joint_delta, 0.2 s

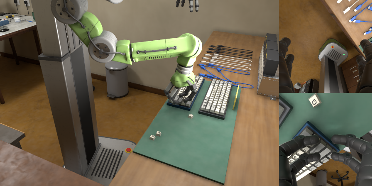R joints -9 -13 37 74 142 124 -66, 435 -115 847, -5 9 -100, -84 -54 0, 20, tips 18 -18 130, 18 18 131, -18 18 131, -18 -18 131. L joints 39 -5 93 30 106 163 -168, 424 476 1116, 0 0 -100, 56 -83 0, 126, tips 18 74 147, 18 -74 147, -18 -74 147, -18 74 147. Torso joints 807. Base. Camera 429 -938 1378, -17 84 -52, 98 20 0

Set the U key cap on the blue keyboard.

R565468500531498493534500t500500500i500500500m500500500r500500500 L500500499501500500501500 B500500500
